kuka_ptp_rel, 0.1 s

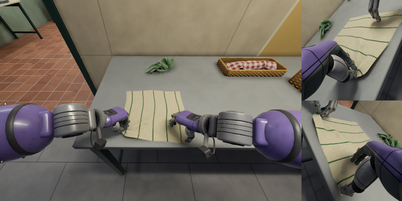R joints 86 65 -85 138 32 -55 50, 394 -118 24, 4 3 -100, 82 57 4, 68, tips 15 5 124, 21 89 126, 4 88 125, -12 89 121. L joints 85 62 -80 136 37 -58 47, 405 115 31, 2 -1 -100, -82 57 -2, 0, tips 16 -44 122, 22 -57 126, 4 -54 124, -12 -51 122. Torso joints 385. Base. Head 0 49. Camera 179 0 461, 66 0 -75, 0 -100 0

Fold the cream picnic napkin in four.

R: PTP_REL {A1 0.02, A2 -0.21, A3 0.00, A4 -0.09, A5 -0.04, A6 -0.24, A7 0.08}
R: GRIP(68.4)
